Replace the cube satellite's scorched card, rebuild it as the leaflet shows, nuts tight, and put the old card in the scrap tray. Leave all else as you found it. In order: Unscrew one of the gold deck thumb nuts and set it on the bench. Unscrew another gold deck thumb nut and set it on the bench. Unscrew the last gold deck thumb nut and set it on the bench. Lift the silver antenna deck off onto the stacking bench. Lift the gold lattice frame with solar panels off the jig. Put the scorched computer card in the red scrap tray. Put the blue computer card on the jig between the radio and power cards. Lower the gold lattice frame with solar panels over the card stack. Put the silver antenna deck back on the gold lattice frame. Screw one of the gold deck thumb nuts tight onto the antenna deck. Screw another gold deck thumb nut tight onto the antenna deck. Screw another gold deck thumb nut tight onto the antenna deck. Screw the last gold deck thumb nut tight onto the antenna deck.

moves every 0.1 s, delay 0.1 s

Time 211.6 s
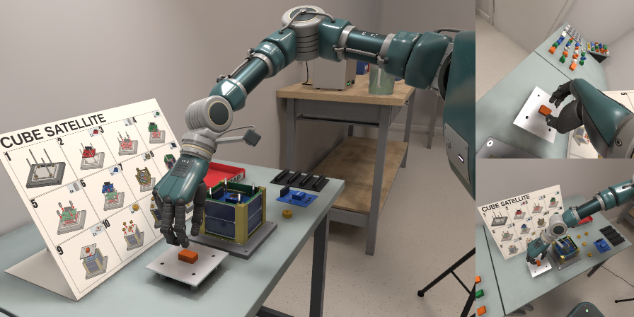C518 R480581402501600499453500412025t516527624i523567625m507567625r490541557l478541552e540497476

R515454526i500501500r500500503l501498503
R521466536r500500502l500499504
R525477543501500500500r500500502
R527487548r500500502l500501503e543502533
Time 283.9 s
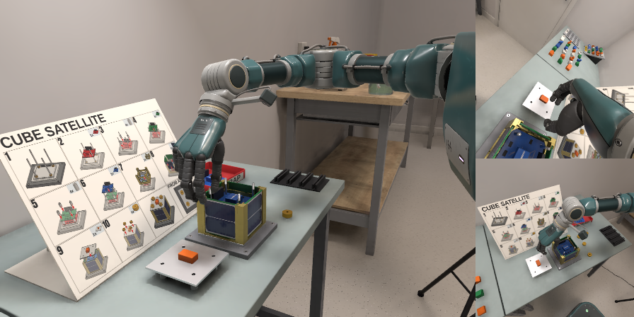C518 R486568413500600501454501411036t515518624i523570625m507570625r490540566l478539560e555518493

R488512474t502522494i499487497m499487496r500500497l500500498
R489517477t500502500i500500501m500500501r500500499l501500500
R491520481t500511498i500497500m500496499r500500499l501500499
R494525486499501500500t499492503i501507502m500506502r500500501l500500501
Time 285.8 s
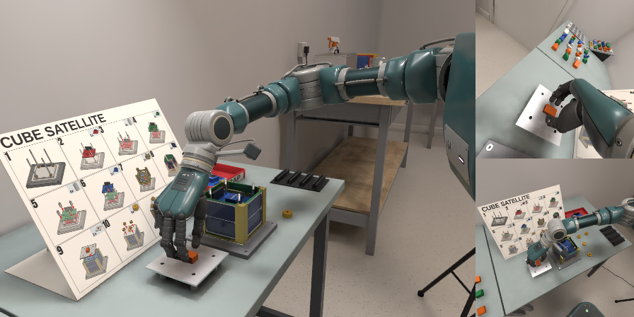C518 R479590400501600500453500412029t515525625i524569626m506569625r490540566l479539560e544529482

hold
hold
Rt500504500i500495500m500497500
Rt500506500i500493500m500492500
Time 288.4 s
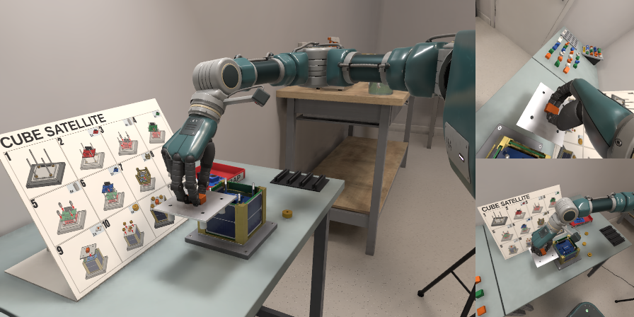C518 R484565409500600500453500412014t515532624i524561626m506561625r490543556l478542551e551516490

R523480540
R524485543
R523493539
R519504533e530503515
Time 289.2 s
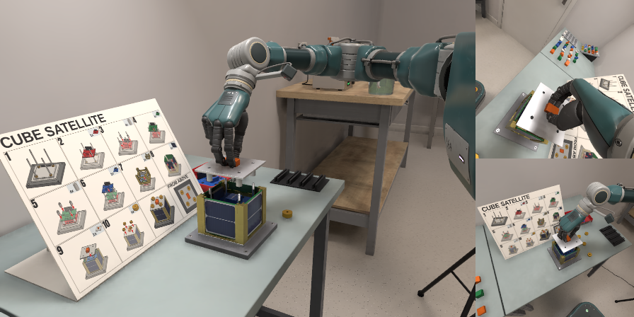C518 R498560436500600500453500411014t515532624i524561626m506561625r490543556l478542551e574516504

R501501499
hold
hold
hold
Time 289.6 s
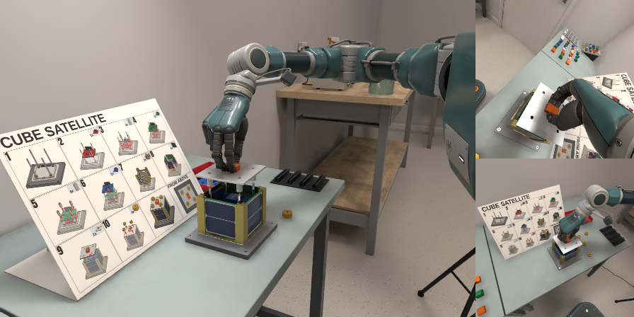C518 R498562436501600500453500411014t515532624i524561626m506561625r490543556l478542551e575516504

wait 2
R501499498
R502499497500501501500
R502501497500502501500
R502503498
R501505499
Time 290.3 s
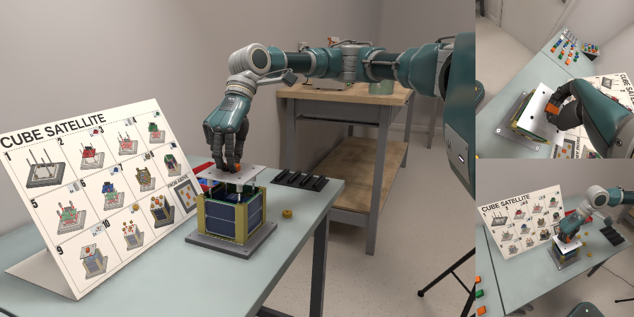C518 R498562435500600500452500412014t515532624i524561626m506561625r490543556l478542551e575516504

R501505499
R501505499
R501505499
R501504499i497487495
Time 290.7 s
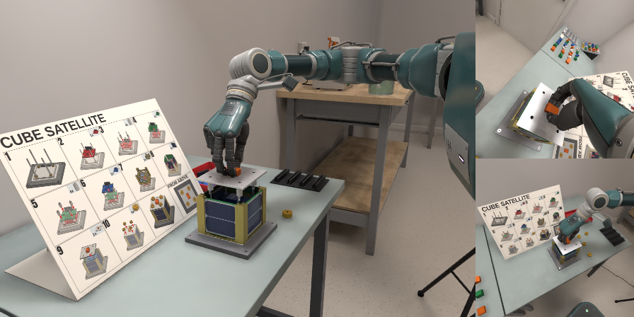C518 R499564436500600500452500412014t515532624i524561626m506561625r490543556l478542551e575517504

hold
hold
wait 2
R500500498
R500501498
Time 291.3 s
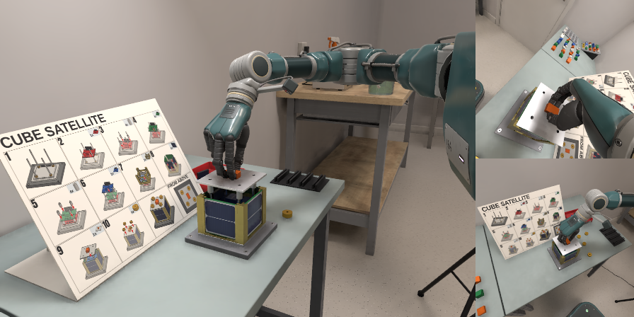C518 R499565436500600500452500412014t514532624i523561626m506561625r490543556l478542551e576518504

R501503499
R501505499
R501505499
R500506499
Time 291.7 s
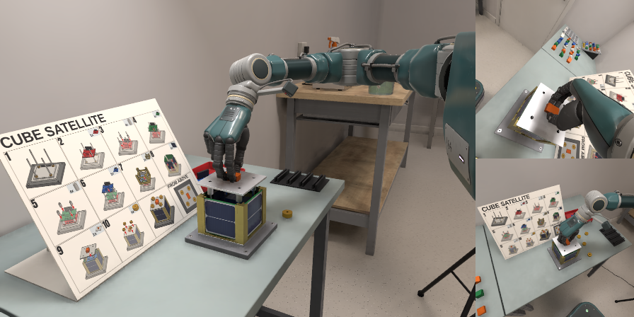C518 R499567435500600500452500412014t515531624i523561626m506561625r490543556l478542551e576518504

R500505499
R501505499
R501505499
R501506499
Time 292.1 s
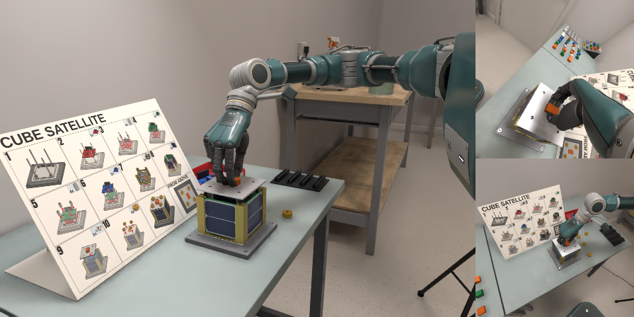C518 R499569436500600500452500412014t515531624i523561626m506561625r490543556l478542551e575519504

R501506499
R501505499
R501505499
hold
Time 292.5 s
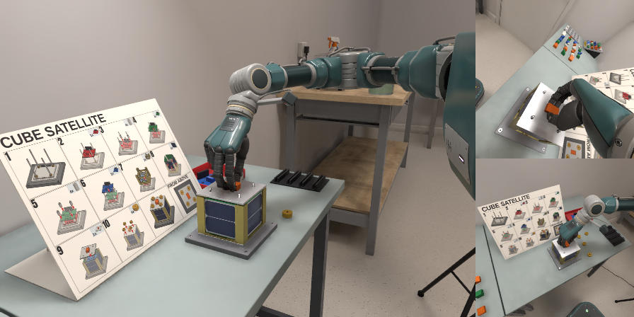C518 R499572436500600500452500412014t514531624i523561626m506561625r490543556l478542551e576520504

hold
Rt503520493i499489496m500491496
R501499499t501509497i499495498m500496498
Rt500499500i499500500m499500500
Rt500499500i500501500m500501500
Rt500499500i500501500m500501500
Rt500498500i500502500m500502500
Rt500496500i500503500m500504500
Ri500505500m500505500r500498504l500498504
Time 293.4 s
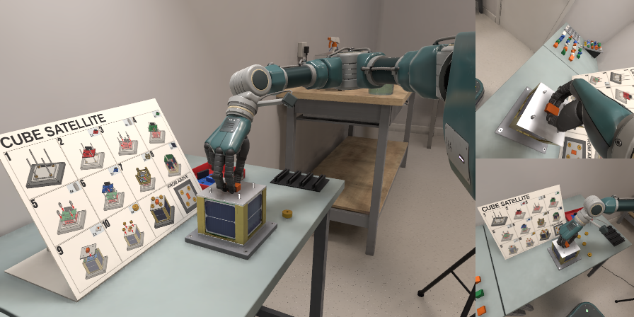C518 R499572436500600500452500412020t514529624i523564626m506564625r490543556l478542551e576521504

Rt501498500m501503500l500499503
Ri500502500r500498507l501498506
R500493498t501498500i500502500m500501500r500500504l501500503
R500483498500499501500m500501500r500500504l500500503
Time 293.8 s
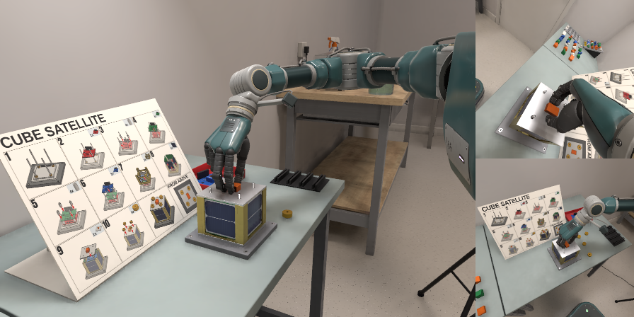C518 R499572436500600500452500412027t515526624i523568626m506568626r490541562l478539556e576521504

R503476504500495501500t500499500l500500502
R508477513500489500500r500500502
R514486526500482499500l501500501e511496504
R520500537501475499500r500499501l501500501e515501505
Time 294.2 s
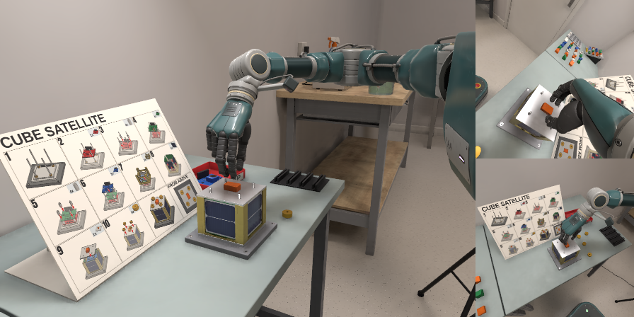C518 R500564439499600499461499408030t515524624i523570626m506569626r490541565l478539558e577519504

R523512544501470500500e513504504
R524521545501467500500r500499501
R522527542501466500500
R521534537501466499500
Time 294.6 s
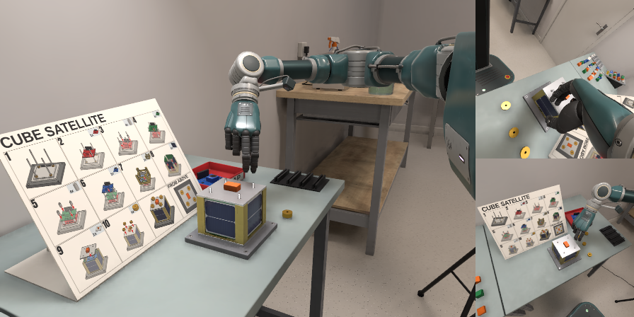C518 R509569457499600500502500400030t515524624i523570626m506569626r490540566l479539559e582520506

R517540530501468499500
R512544521501471499500
R507541512501478499500e486512494
R503532504501488500500e488509495
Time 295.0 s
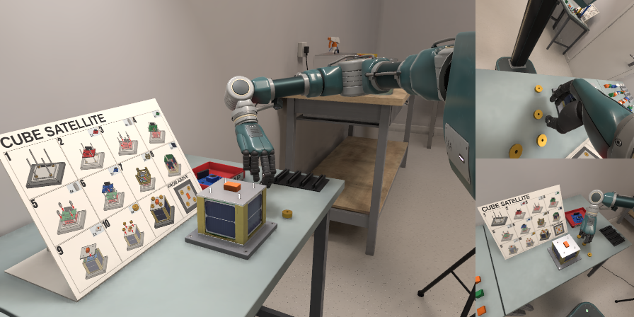C518 R515585468500600499543499410030t515524624i523570626m506569626r490540566l479539559e580525505

R501520500
R502509499501499500500
R501502499
hold
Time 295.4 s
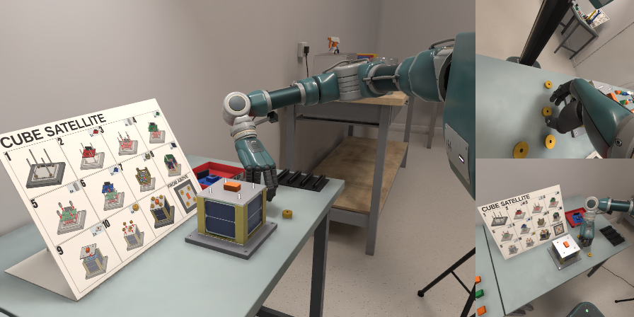C518 R516592469500600500549500413030t515524624i523570626m506569626r490540566l479539559e578528504

hold
hold
R500506499
R500512499t500503500i500496500m500497500
R501516499t500505500i500493500m500494500
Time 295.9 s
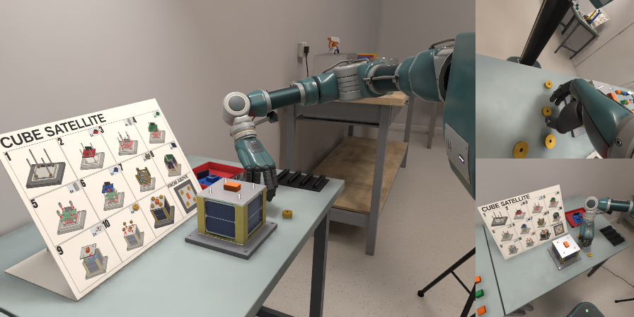C518 R516593469500600500549500413030t515524624i523570626m506569626r490540566l479539559e577528504

R501514499t500505500
R501508500t500504500i500494500m500494500
Rt500502499i500497499m500499499
Rt501507498i500495498m500497498r500501498l500500499
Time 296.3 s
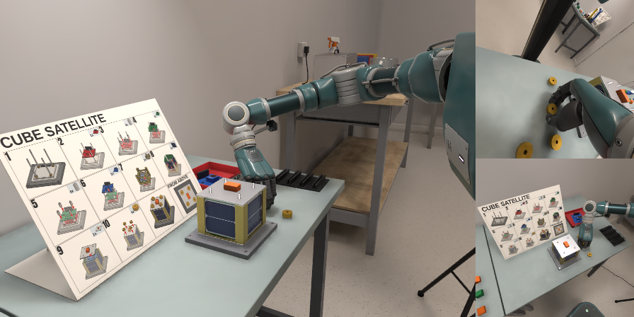C518 R516598469500600500549500413019t515529625i523564626m506563626r490540566l479539559e577530503

R500498499t501513496i499493497m500495497r500500497l500500497
R500488498501498500500t501514496l501500497
R500475497500493500500i499493498r500500497
R499462494500484500500t501509498i499494498m500497499r500500497l501501498
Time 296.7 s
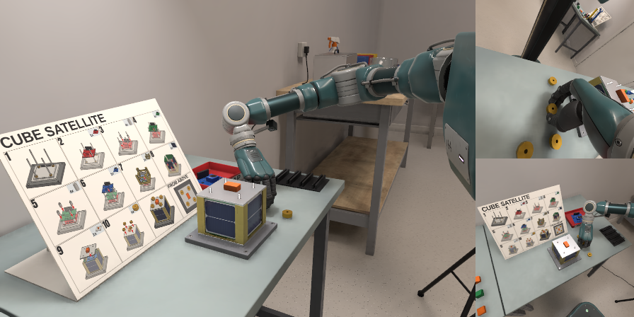C518 R516597469500600500550500413017t515530624i524562625m506562624r490540563l479539557e577530503

R498454489500475500500l500500498e479483494
R495452479500468500500r500500497l500500498e472481490
R493455471500464500500t502511497m499496499l500500498e465481485
R491462464501462500500t502513496i499493498r500501497l500501498e458476479
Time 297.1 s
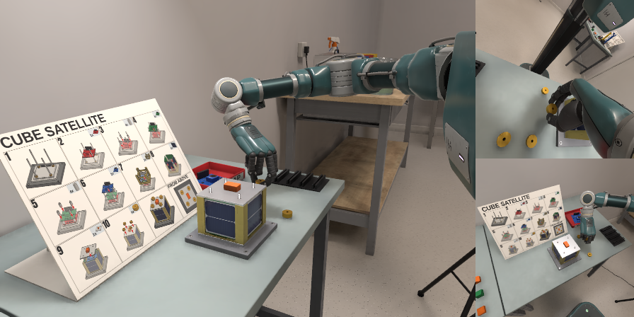C518 R514580465499600500574500433017t515530624i524562625m507562624r490540560l479540554e570524501

R489467459501461500500m500495498l500501498
R488474454501461499500t502513496i499492498
R487480451500461499500r500501499l500501499
R486485450500463500500t501513497l500501499e458441454
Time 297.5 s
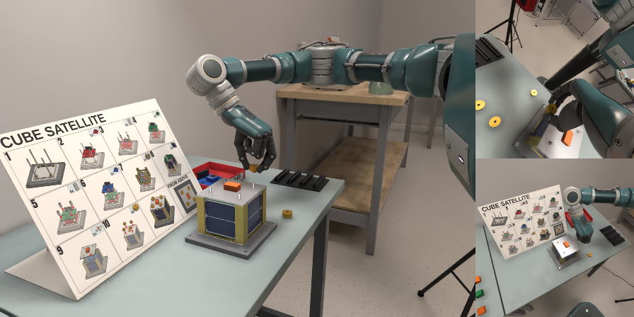C518 R510567450500600500598500481016t515530624i524563625m506562625r490541557l478541552e553516492

R486489450500465500500e463433449
R488496456501470501500i498491497r500501499e470458453
R491507462500475500500t501511497i498492498m499496499e475494463
R494514478500484500500t501509497i499494498m500497499r500501499
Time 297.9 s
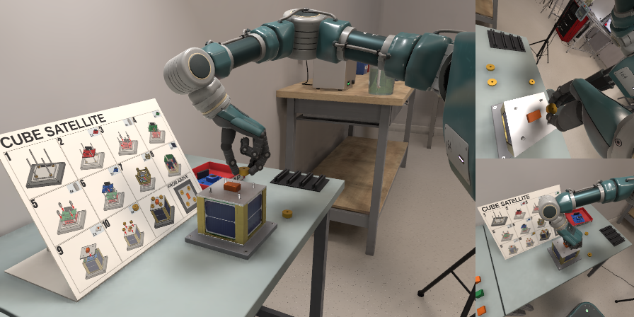C518 R504563430500600500596500530017t515530624i524562625m507561625r490542557l478542551e537497473

R497515490500491500500r499501499
R500511497t501509498m500497499
R501504498500499501500
hold
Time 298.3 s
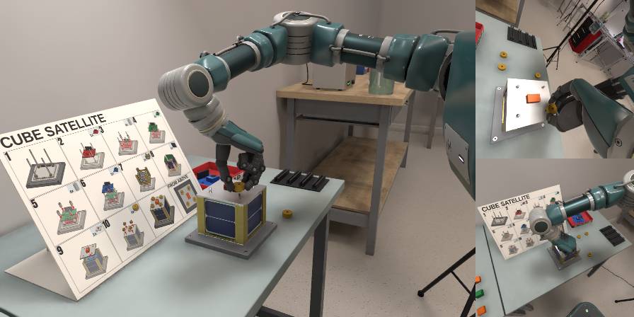C518 R502568425501600500590499544017t515530624i524562625m507562625r490543556l478542551e533500467

hold
hold
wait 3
R501500500
R501501500
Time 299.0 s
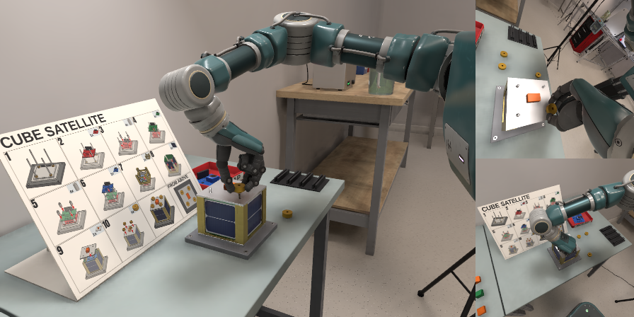C518 R502568424500600500590500544017t515530624i524562625m506562625r489543556l478542551e533500467

R501503500
R501504499
R501505499
R501506499
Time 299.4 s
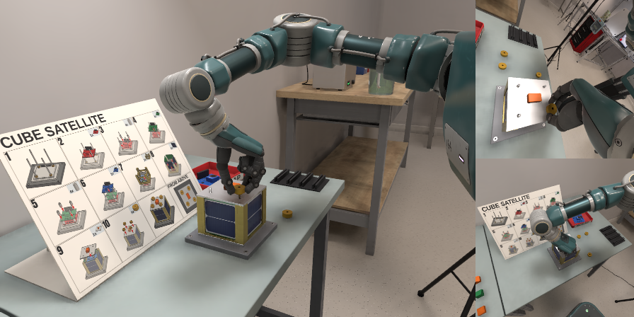C518 R502570425500600500590500544017t515530624i524562625m506562625r489543556l478542551e533501467

R501505499
hold
hold
R500500499500513500500
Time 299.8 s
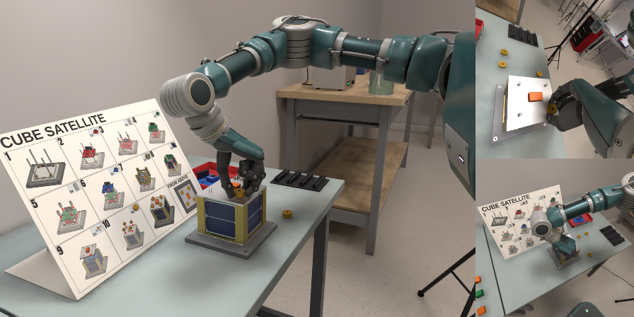C518 R502571425500600500590500544017t515529624i524562625m506561625r489543556l478542551e533502467

R500500499500529500500e504505508
R501500500500544500500
R501500500500553500500t503511497i499494498e515504523
R501500500499559500500t503512496i498493498
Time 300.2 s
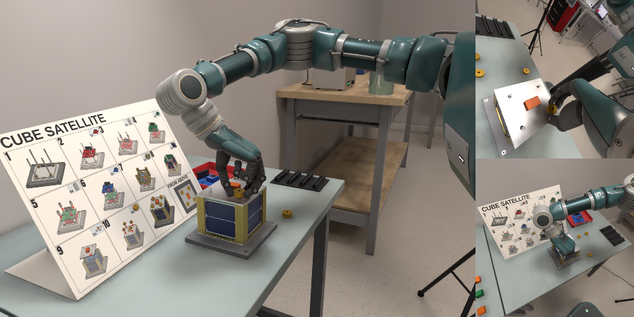C518 R502571425500600501600500502017t514530624i524562625m506562625r489543556l478542551e535503470

R501500500499561500500t504514496m500496498e527501534
R501500500499561500500i498492498m500495498
R501500500500560500500i499492498e536498536
R501500500499560500500
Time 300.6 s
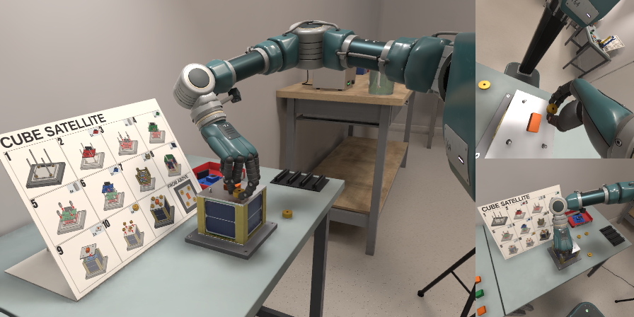C518 R502571425500600501569500427017t515530624i523563625m506562625r489543556l478542551e545504483

R501500501499560501500e542492532
R502500501499559501500
R502500500500557501500e537479519
R501500500499549500500
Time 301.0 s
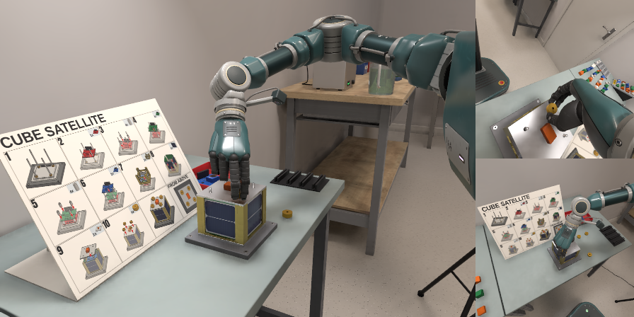C518 R502572425500600501493501400017t515531624i524563626m506562625r489543556l478542551e561501495

R501499499499539500500e517470501
R501500499500534501500
R501499499501531501500i498490497
R502499499500527501500e498456479
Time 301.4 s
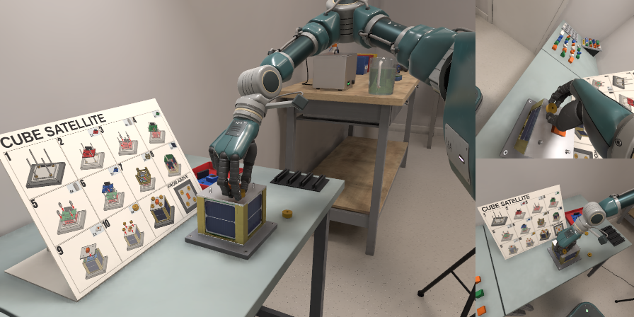C518 R502572425500600500441500419016t516531624i524563626m507562625r489543556l478542551e568489496

R502499499500523500500e497468482
R503500498500521499500e499489494
R502500498500520499500e502512508
R502500498500521500500e503525515
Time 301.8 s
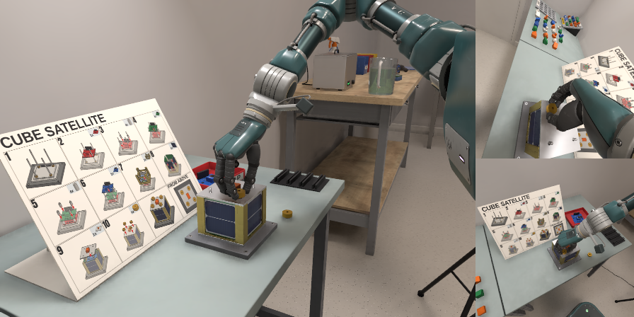C518 R502572425500600501419501441016t516531624i523563626m506562625r489543556l478542551e567476490

R502500498500528500500e500537517
R502500498500541499500e492547515
R501500499500548500500e480539503
R501500499500546500500
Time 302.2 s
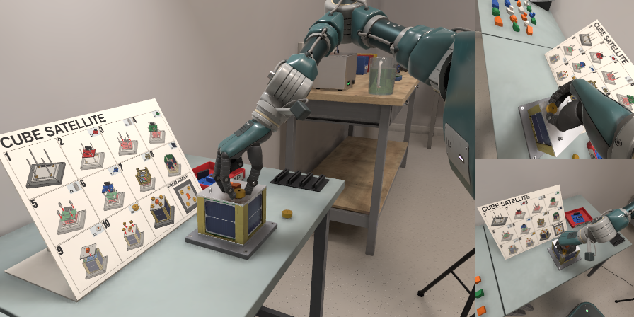C518 R502571425501600500401501483017t516531624i523563626m506562625r489543556l478542551e567489496

R501499498501531500500t501508498i499494498m500497499
R501499498501501500500t500501500i500499500m500499500
R501499499501475500500t500499500i500501500m500501500
R502499500500461500500i500502500m500502500e530497517
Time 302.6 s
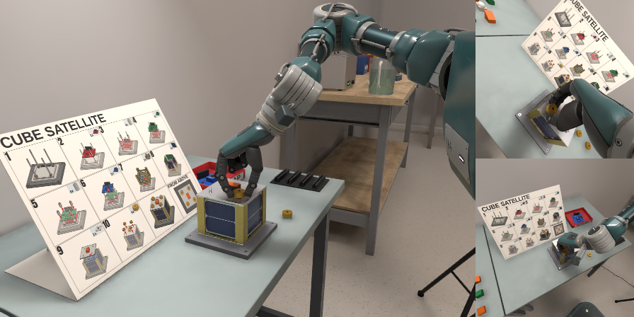C518 R502571425500600500400500508018t516529624i523564626m506562625r489543556l478542551e560494493

R502499500500457499500t500499500i500502500m500503500e526488511
R501498498500459500500i500501500
R500497498500465500500t500499500m500502500
R500498499499470501500
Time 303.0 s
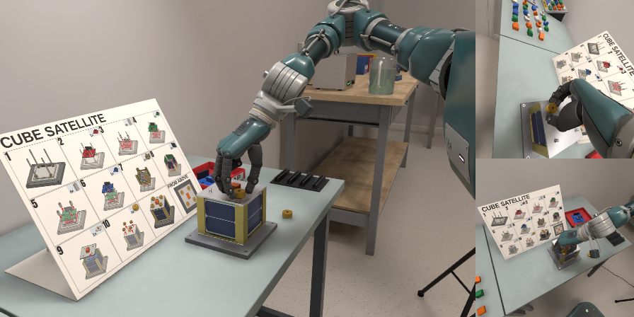C518 R503571425501600501412501453023t516529624i523567626m506566626r489543556l478542551e569491498

R499498500500471501500e504506504
R500499500500470501500t500499500r500499504l501498503e502526508
R500500499500468500500i500500499r500499503l500499503e500538510
R501501499500466500500t499499500r500498506l501498505e494544506
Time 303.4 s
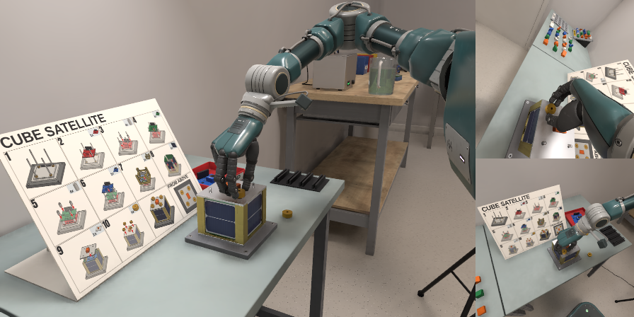C518 R502571425500600501438500421024t516528624i523567626m506567625r490542558l478541553e571493499

R501500499500462500500r500500504l500499503e488544501
R501500499501453500500r500500503l500500503
R501500498501446500500r500500502l500500502
R500499497500442500500r500500502
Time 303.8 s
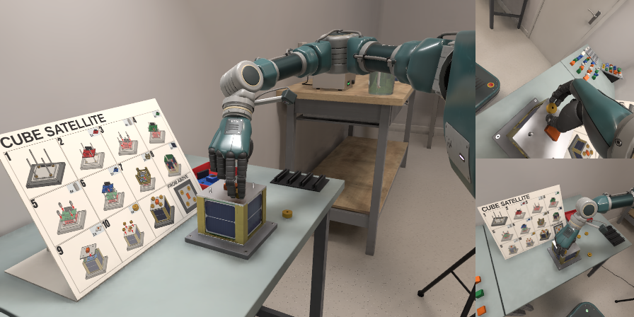C518 R502571425500600501492501400024t515527624i523567625m506567625r490541563l478540557e566509500

R500500498500441500500r500500502l501500501e457509470
R500500498501441500500l501500501
R501500498501441500500r500499501e459496463
R501499498501441500500r500499501l500500501e464490463
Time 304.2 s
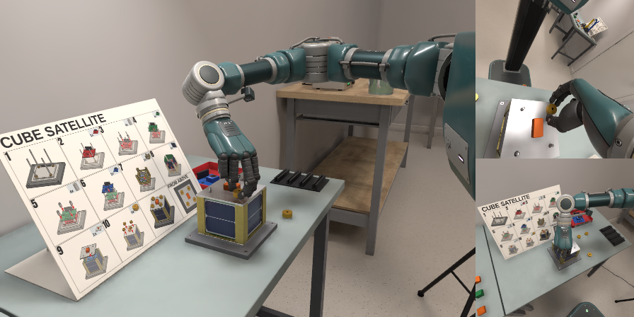C518 R502571425500600499567500425024t515527624i523567625m506567625r490541565l479539558e550514489

R500499499502441501500
R500500499502442501500r500500501e473487465
R500500499502445501500e479472467
R501500500502452501500e485471473
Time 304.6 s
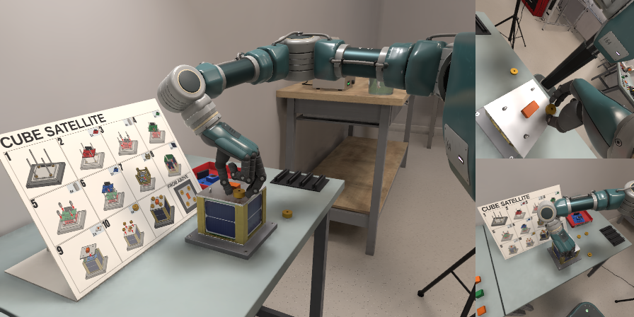C518 R502571424500600498600500497025t515527624i523567625m506567625r490540566l478540559e537510476

R501500500502462500500t500504500i500496500m500495500
R501502500501475500500t500505500
R500501500501487500500t500502500i500496500m500495500
R500501499501495500500t500502499i500500499m500499499
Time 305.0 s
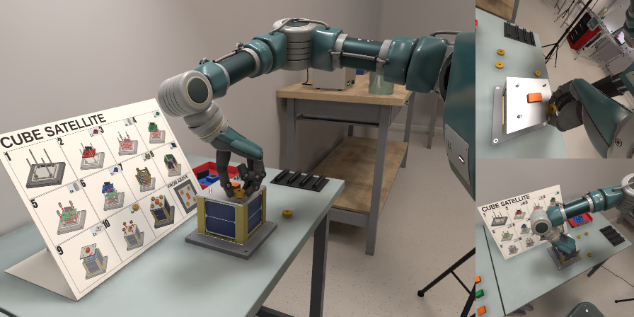C518 R502571425500600499591500542020t515529625i524564625m506563626r490540566l478540559e533503468

Rt501508498i500498499m500497498r500500499l501500499
R501500499t501513497i499496499m500495498r500500497l501500497
Rt501514496i499494499m500493497
R501500499500501501500t501512497i499495499r500500497l501500497
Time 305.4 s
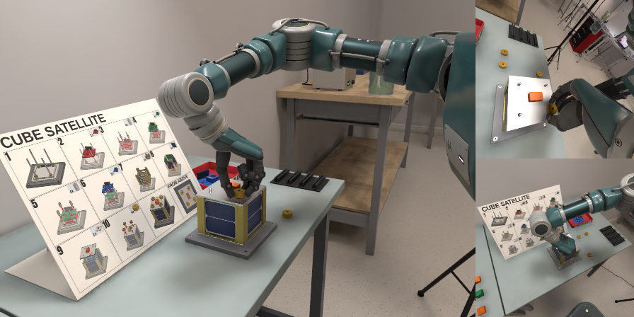C518 R502571425501600500590499545018t515530624i523563625m507563625r490540564l479540557e533503467

R501500499500511501500t500510497i500496499m499494498r500500497e501500502
R501500499500525500500t500509497i500497499m499495498l500500498
R500500499500540500500r500500497l500500498e507506513
R501500500500552500500t501509498l500500498e514505522
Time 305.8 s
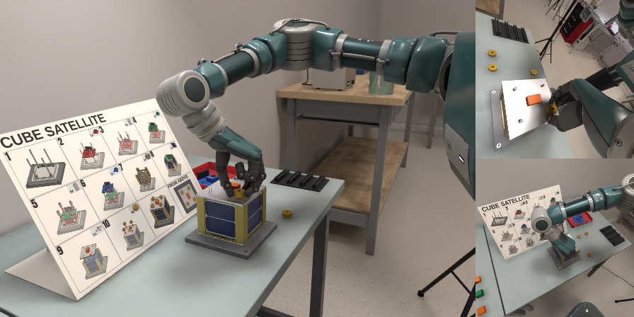C518 R502571425500600500597500524017t515530624i524562625m506563625r490540561l479540555e533503469

R501500500499558500500t501511497r500501497l500501498
R501500500499560500500e525504533
R500500500499560500500i499497499m500494498r500501498l500501498
R501500499500560500500t502512497i499496499m500493498r500501498e535499536
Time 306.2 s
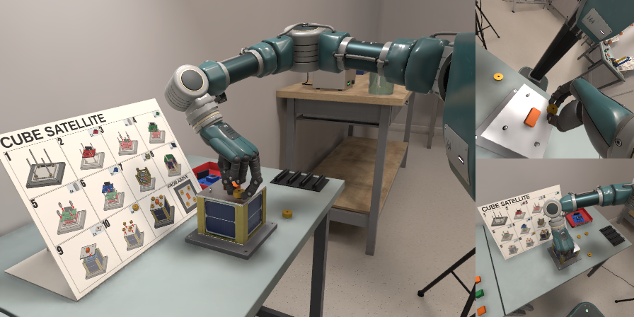C518 R502571425501600500585500447017t514530624i524562625m506563625r490541558l478541552e541505479

R501500500500560501500t503513497i499495499m500492497l500501499
R501500500500560501500r500502499e541492532
R501500500499559501500
R501500500499557501500e538483521
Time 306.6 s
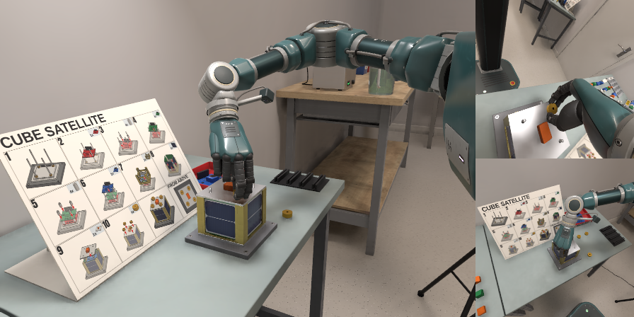C518 R502571425501600501517501401017t515531624i524563625m506563625r490542556l478542551e556504493

R501500500499550501500
R501500499500541501500
R500501499500534501500e510469496
R500500499500531501500
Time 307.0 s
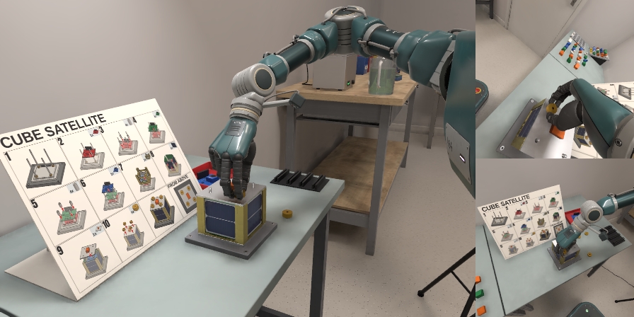C518 R502571425501600500453500412017t516531624i524563625m506563625r490543556l478542551e568496498

R501500499500528500500t500510497
R501500499500525500500t499512496i499493498e499473488
R502500499500524499500t499507498i499496499m500494498e501495498
R502501499500524499500t500508498e502516508
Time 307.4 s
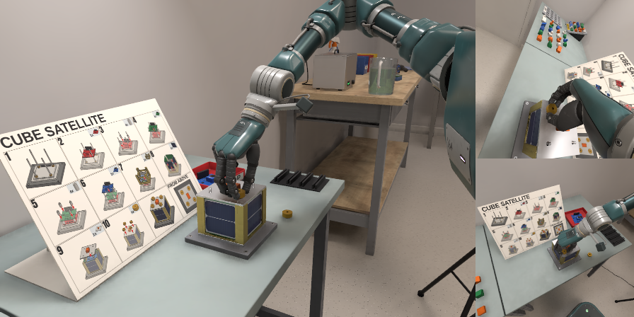C518 R502572425500600500424500435017t515531624i524562625m506563625r490543556l478542551e568481493

R501501499500525500500t501509498e501527512
R502501499501534500500t501510497i499495498m500493497e495538511
R501501499501546499500t501512496i499494498m499492497e484543505
R501501499500549500500
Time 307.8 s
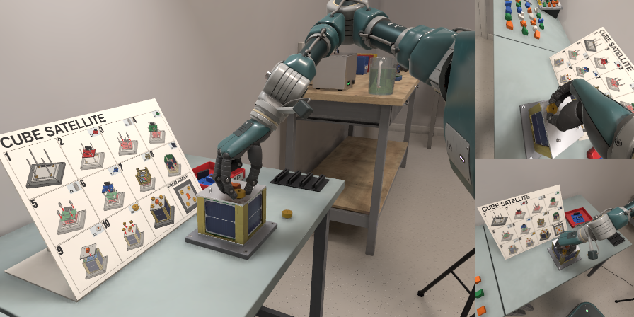C518 R502571425500600500404500472017t515531624i524563625m507564625r490543556l478542551e568490497

R501500499500543500500t501511497i499495498
R501500499501519500500t500505499i499498499m500497499
R501500499501489500500t500501500i500501500m501501500
R501499500501467500500t501500500i500502500m501502500
